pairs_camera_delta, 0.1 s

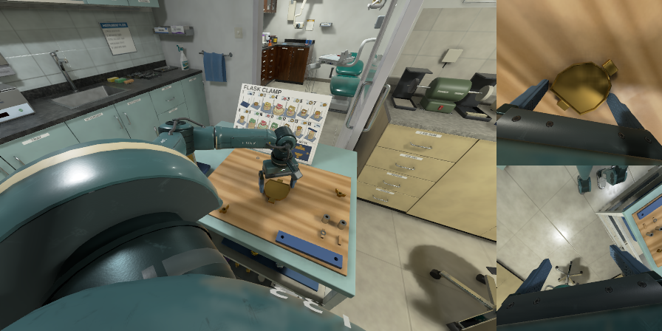R 428 175 88, 0 76 65, -64 -50 59, 110. L 108 80 658, 0 76 65, -98 13 -14, 110. Base. Head 50 40. Camera 516, 0 -76 -65

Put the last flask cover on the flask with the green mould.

L: position x=+0 y=+0 z=+0 grip=-20 | base forward=+0 left=+0 turn_left=+0.0
